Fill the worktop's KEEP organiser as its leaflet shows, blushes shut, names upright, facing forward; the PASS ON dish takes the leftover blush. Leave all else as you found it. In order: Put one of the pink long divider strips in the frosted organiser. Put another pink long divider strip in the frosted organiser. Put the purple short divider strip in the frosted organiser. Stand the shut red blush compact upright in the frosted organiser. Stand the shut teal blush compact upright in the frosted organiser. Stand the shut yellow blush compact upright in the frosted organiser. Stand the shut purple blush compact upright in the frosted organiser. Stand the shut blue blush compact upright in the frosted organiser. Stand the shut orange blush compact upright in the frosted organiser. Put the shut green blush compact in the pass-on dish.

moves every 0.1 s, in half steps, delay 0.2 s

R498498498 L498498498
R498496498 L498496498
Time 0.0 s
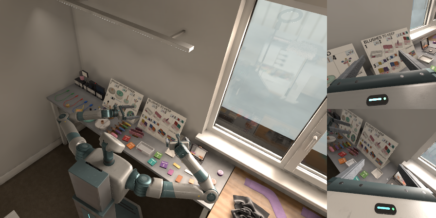C541 R553812525499553585599492507128e605833432 L472834616590518540540501408128e329839579

R498490498e500494502 L498490498e502492500
R498482498e500488502 L500482498e502484502
R498472498e500476500 L500472498e502474502
R498464498e500466500 L498464498e502468502
R500454498e501460506 L498454498e502460502
R498450498e500458510 L498448498e504458503
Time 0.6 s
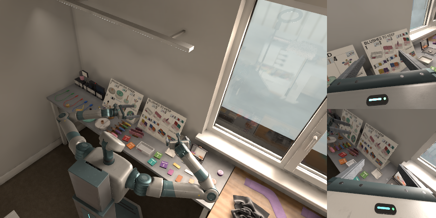C541 R552808525499553585599492507128e605828432 L472830616590518540540500408128e329835579

R498448498e500454508 L498446498e502452500
R498444500e499450504 L500446498e502450502
R498446498e500448502 L498446498e502448500
R498444498e500448502 L498446498e502446500
R498444498e500448502 L498444500e502446500
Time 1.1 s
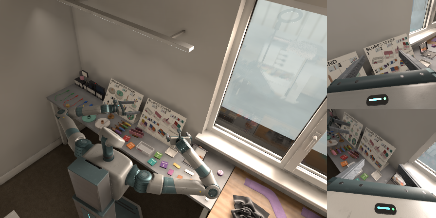C541 R553798525499553585599492507128e605819433 L472820616590519540540501408128e329826579

R498444500e500448502 L500444500e502448502
R498446498e500450500 L500444498e502448502
R498446498e500450500 L498446498e502448500
R498446498e500450500 L498444498e502448500
R498444498e500448502 L498444498e502448500
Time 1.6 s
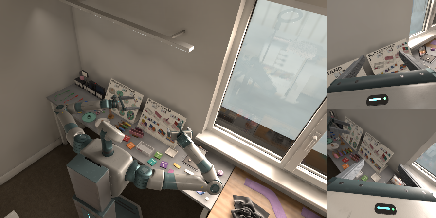C541 R553784525499553585599492507128e605805433 L472806616590518540540500408128e329811579

R498444498e500448502 L498444498e502446502
R500450498e500454502 L498450498e502452500
R500450498e500454502 L498450498e502454500
R498448498e500452502 L500448498e502452500
R498444498e500448502 L500444498e502448502
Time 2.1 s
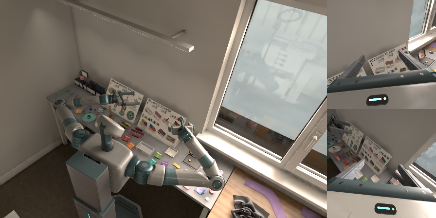C541 R553773524499553585599492507128e605795433 L472795616590518540540501408128e329801579

R498448498e500450502 L498448498e502448500
R498448498e500450500 L498448498e502448500
R498444498e500448502 L498444498e502446500
R498444498e500448502 L498442498e502446502
R498448498e499452504 L498448498e502452502
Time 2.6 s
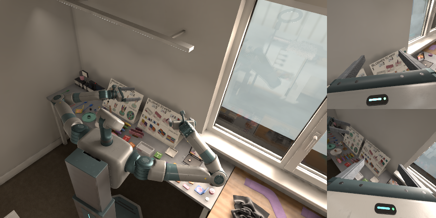C541 R553760525499553585599492507128e605781433 L472782616590519540540501408128e329787579

R498454498e500458502 L498456498e502458500
R498452498e500456502 L498452498e502456500
R498450498e500452502 L498448498e502450500
R498446498e500448502 L498444498e502446500
R498444498e500448502 L498444498e502446502
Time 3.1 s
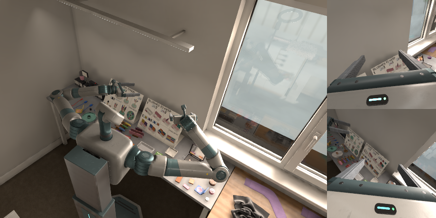C541 R553750525499553585599492507128e605772433 L472772616590519540540500408128e329779579

R498448498e500452502 L498448498e504452503
R498454498e500458502 L498454498e504458503
R498458498e500462502 L500460498e504462503
R498460498e500464500 L500462498e502462500
R498464498e499464494 L498466498e500460498
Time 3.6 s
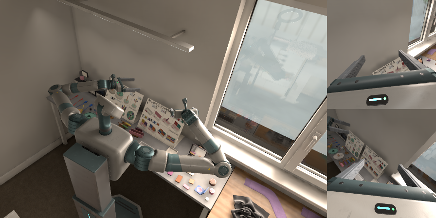C541 R553738525499553585599492507128e605759433 L472760616590519540540501408128e329765579

R498472498e499474494 L498472498e500470500
R498482498e497482495 L498480498e502482502
Re500492500 L498490498
hold
hold
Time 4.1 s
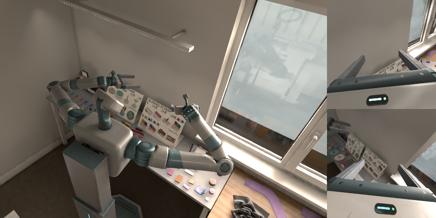C541 R553732525499553585599492507128e605753431 L472754616590519540540501408128e329759579

hold
hold
B500502500
B497509500
B493522500
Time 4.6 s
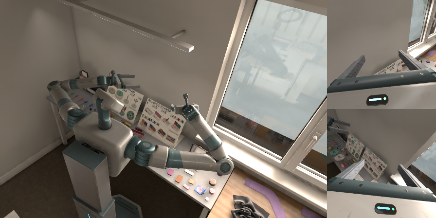C541 R553732525499553585599492507128e604752432 L472754616590519540540501408128e329759579

B490536500
B487547500
B485553500
B484557500
B484556500
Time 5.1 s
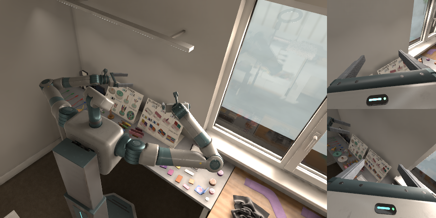C541 R531731529498553585599492507128e584752437 L451754620590518540540500409128e307759583

B485551500
B487543500
B490533500
B494520500
hold
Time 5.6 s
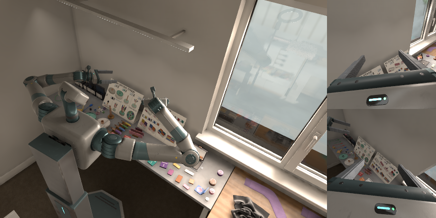C541 R504731535499553585599492507128e557753441 L424754626590518540540500408128e282759589

hold
hold
hold
hold
hold
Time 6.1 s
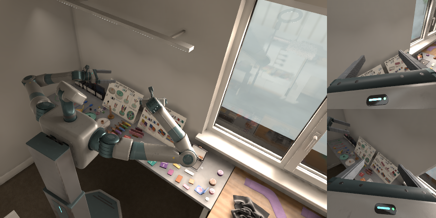C541 R505732535499553585600492506128e555753441 L425754626590519539540501408128e280759590

hold
hold
hold
hold
hold
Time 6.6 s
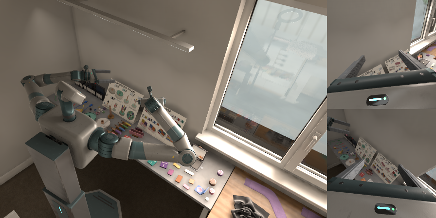C541 R503732535499553585599492507128e555752442 L423754626590518540540501408128e280759589

hold
hold
R494500499500498500500
R488502500499496504500
R478506500498492508500
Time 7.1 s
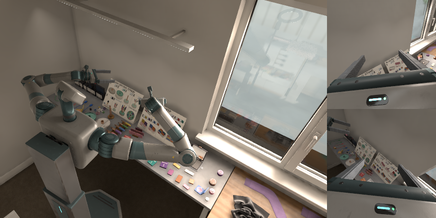C541 R503732535499553585599492507128e555752442 L423754626590518540540501408128e280759590

R467508502498488510500e500508500
R455510502499482514500e499514494
R443510501499478518500e498514498
R433510499497474524500e498518498
R425506498498472530500e496520497
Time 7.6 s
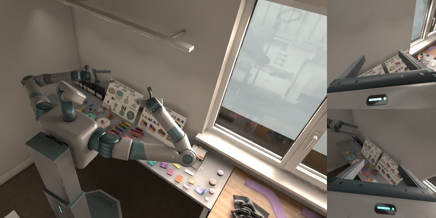C541 R497734536487554583599500516128e555754442 L423754626590519540540501408128e280759590

R418502494499470535500e497526493
R414494492500468541500e495528495
R411484487499468547500e497532493
R414472483500468553500e496534489 L498498498
R422458483501470557500e494530491
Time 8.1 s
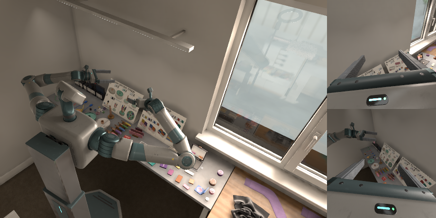C541 R479735536455547576589525537128e555758440 L423754626590519540540501408128e280759590

R432444483500474563500e494532491
R448432486499478569500e494538487
R467422492500482575500e490536486
R491414502499488579500e491540484
R518410512497494581500e491538484
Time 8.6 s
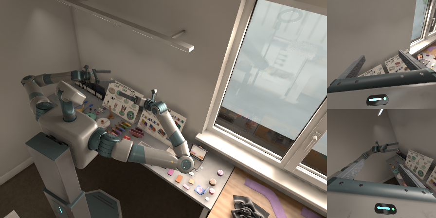C541 R463724533425517563558561553128e554765438 L423754626590519540540501408128e280759590

R546414525494502584500e489538484
R574424539492508586500e489538482
R600440550488516585500e487538481
R625464561484522584500e488536477
R644490568478528583500
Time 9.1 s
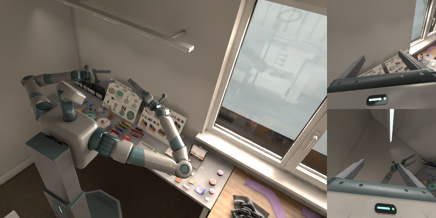C541 R472705538429469563508586551128e552772433 L423754626590519540540501408128e280759589

R659524575474532581500
R667554575469536578500e486528477
R668588569466540573500e486526475
R664618560461542568500e487520473
R654644548455542563500e488518475
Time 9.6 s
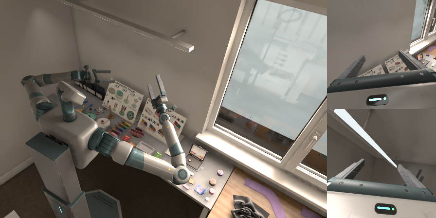C541 R506708554473451583462584538128e549780428 L423754626590519540540501408128e280759590

R640662533452540558500e488516475
R625676518451538554500e490514478
R608682500450536547500e490510478
R588684486451534544500e490512480
R570678473452532538500e491508482
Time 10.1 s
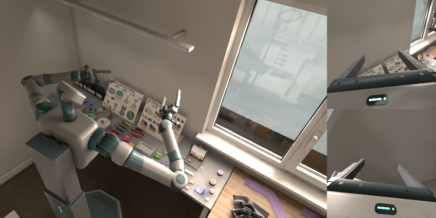C541 R540743563519481596435571527128e545785421 L423754626590519540540501408128e280759590

R554670463453528534500e492508486
R541654457456524530500e494506487
R529638453460520527500e494506491
R521620453463518521500e496504491
R513600456468514518500e497504495
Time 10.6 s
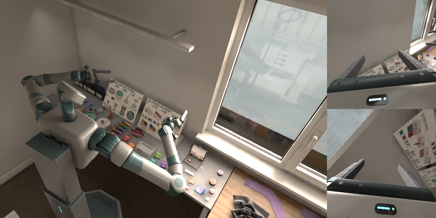C541 R554782556539523589421558520128e543787416 L423754626590519540540501408128e280759590

R508578461475512514500
R504558468482508511500
R500538478486506508500
R500518488
hold
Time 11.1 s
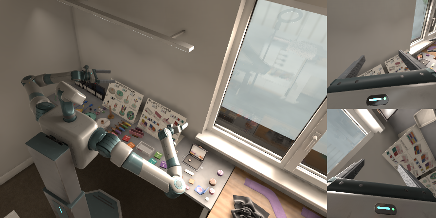C541 R557802548543545578416552516128e542787413 L423754626590519540540501408128e280759590

R498500498
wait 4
R497496495
hold
hold
R498496498
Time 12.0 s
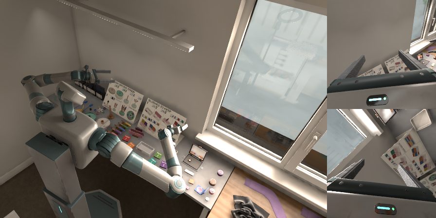C541 R557804547543548577416551516128e542787413 L423754626590519540540501408128e280759590

hold
hold
R482510509503502515460
R464522520506504532460
R447534531509508549460
R438540535508510556482
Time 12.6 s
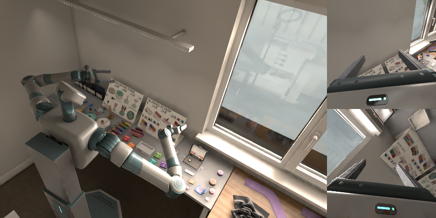C541 R555804548541549577413547517101e542787413 L423754626590519540540501408128e280759590

R434544538507512560500
R431546540504512562500
R431548540504514564500
R432548538502514564500
R432550538498516563500
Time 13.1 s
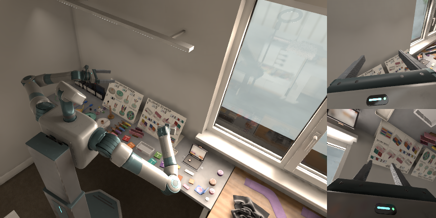C541 R539815558521560577404498528070e537805427 L423754626590519540540501408128e280759590

R432548538496516562500
R430550537492518562500
R432550536491518559500
R432550536489518559500e455554567
R432552536487520559500
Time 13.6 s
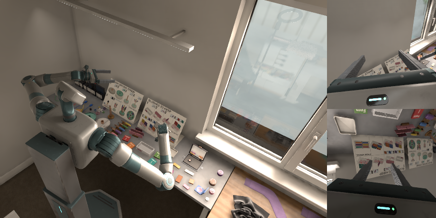C541 R526826566502567574418458540070e531816437 L423754626590519540540501408128e280759590

R432550536483520558500
R432550536481520557500
R432550536477522557500
R432552534475522556500
R432550534473522554500
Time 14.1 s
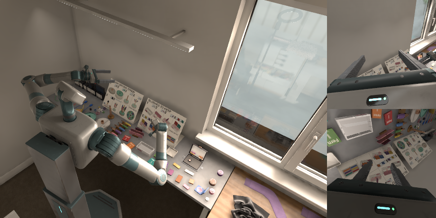C541 R509840576478572566457432559070e518828455 L423754626590519540540501408128e280759590

R432552534472522552500
R432552534470522551500
R434552534468522551500
R434552534464522548500
R434552534463522546500
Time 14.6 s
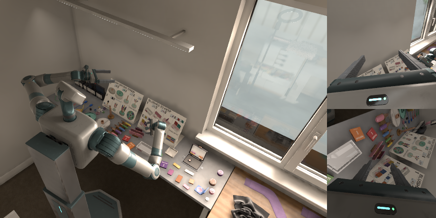C541 R493852584458572555498438579070e507834469 L423754626590519540540500408128e280759590

R434552534461520545500
R435554532459520543500
R435556532458520541500
R437556531456520538500
R444550528459518535500
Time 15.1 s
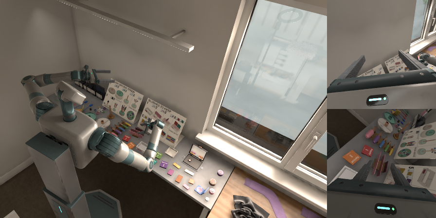C541 R478865593440568541529471591070e497835485 L423754626590519540540500408128e280759590

R453540524464514528500
R471524515477508516500
R487510504
hold
R501498496
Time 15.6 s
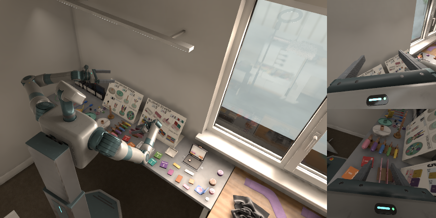C541 R469873598430564531540500592070e491833496 L423754627590518540540500408128e280759590

hold
hold
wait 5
R503498496
hold
hold
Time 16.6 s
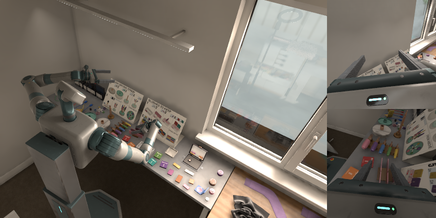C541 R469873598430565531540500592070e491833496 L423754626590518540540500408128e280759589

hold
R502512498500500500460
R504526501500498502460
R502534500500498502465
R502532500
R500532498
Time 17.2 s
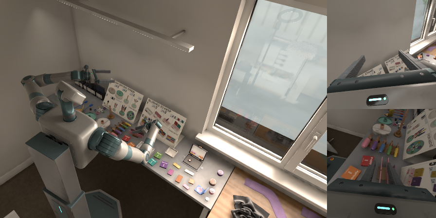C541 R470876598430564530540500592030e491833496 L423754626590518540540500408128e280759589

R501530496
R501520496
hold
hold
hold
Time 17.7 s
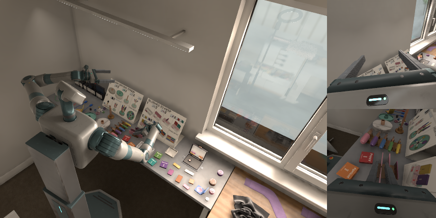C541 R470883598429564530539501592024e490833497 L423754626590518540540500408128e280759589

hold
hold
hold
R500498498502500500476
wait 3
R500486498
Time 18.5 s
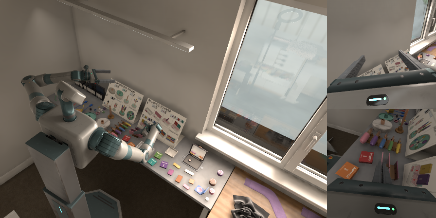C541 R470883598429564530539500592002e490833497 L423754626590518540540500408128e280759589

R500468498
R503448494
R504436491
R515436476500502500500
R531442455498506500500
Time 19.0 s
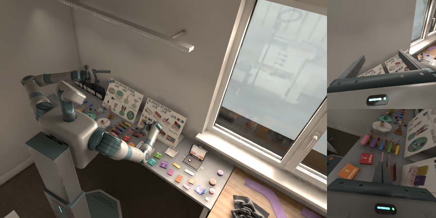C541 R470877598430564531540500592002e491833496 L423754626590518540540500408128e280759589

R550454430498510500500
R561464414498512500500
R567474405498512500500
R567482403498512498500
R567490403498512498500
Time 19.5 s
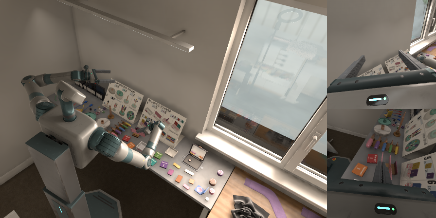C541 R478867587432565534545500589002e495836485 L423754626590518539540500408128e280759589

R565498407500512500500
R556510419500510500500
R540528440500508500500
R525536466
R511534484
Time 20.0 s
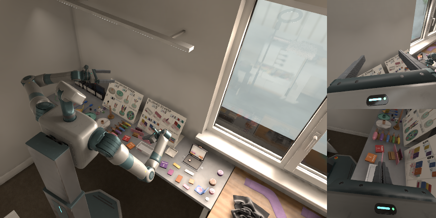C541 R492865566437566540554500584002e501839463 L423754626590518540540500408128e280759589

R503522494
hold
hold
hold
hold
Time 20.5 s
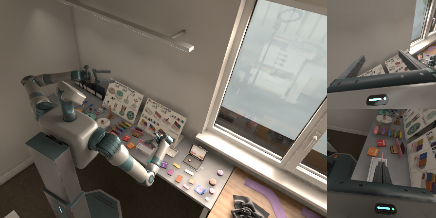C541 R496872562438567541555500583002e501840458 L423754626590519540540500408128e280759590

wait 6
R498498500
hold
hold
R500498498
hold
R500500498
R503506496
R503514496
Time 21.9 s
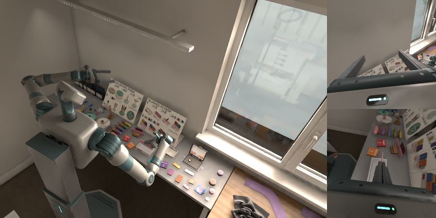C541 R495872562438567541555500583002e501840459 L423754626590518540540500408128e280759590

R503516496
R500514498
R498508500
R496504501
R498504500
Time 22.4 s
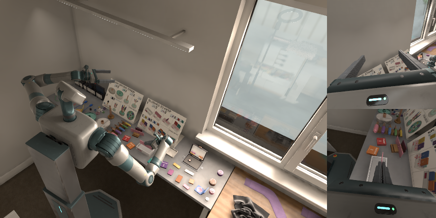C541 R496875562438567541555500583002e500841458 L423754626590518540540500408128e280759590

R498506498502500502500
R500508498503500505500
R500508498503500505500
R500508498503500505500
hold
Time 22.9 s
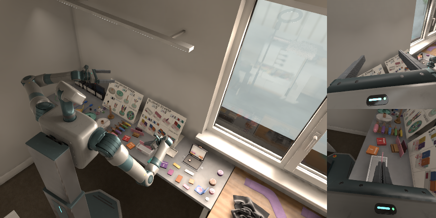C541 R495877562437565542555500583002e499841459 L423754626590518540540500408128e280759590

hold
R500498498
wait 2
R500510498
R500520498
R498530498
R498528498
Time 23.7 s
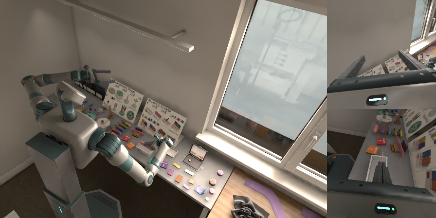C541 R496878562436564542555500583002e499841459 L423754626590518540540500408128e280759590

R499520496
hold
R500500498
hold
hold
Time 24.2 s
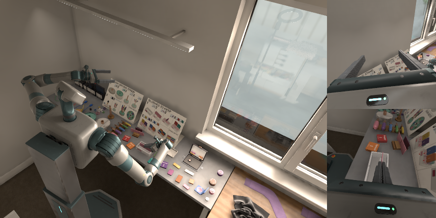C541 R495883562436564543555500583002e498842459 L423754626590518540540500408128e280759590

R500498498500500500511
hold
hold
hold
R500486498
R500460498
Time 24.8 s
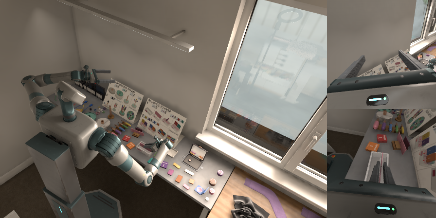C541 R495883562436564542555500583013e498842459 L423754626590518540540500408128e280759590

R494440509500498500500
R485432528500496500500
R469442555500494500500
R454462583500490500500
R442480603500488500500
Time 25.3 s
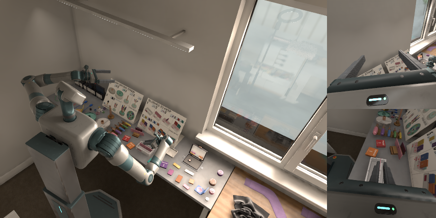C541 R493872567435564541554500584013e500840463 L423754626590518540540501408128e280759590

R438492612500486500500
R437500614500486500500
R438506612500486498500
R442512601500488498500
R451516584500490498500
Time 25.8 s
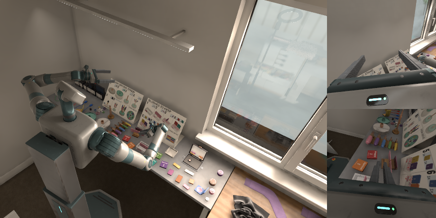C541 R480871592431564533544501590013e496833490 L423754626590519540540500408128e280759590

R466516559
R484508530
hold
hold
hold
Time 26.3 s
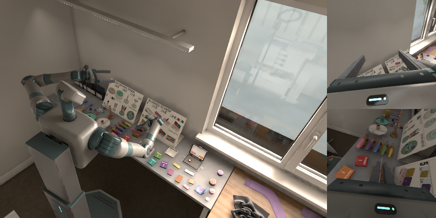C541 R472873605429564530540501592013e492827504 L423754627590518540540500408128e280759589

hold
hold
hold
hold
hold
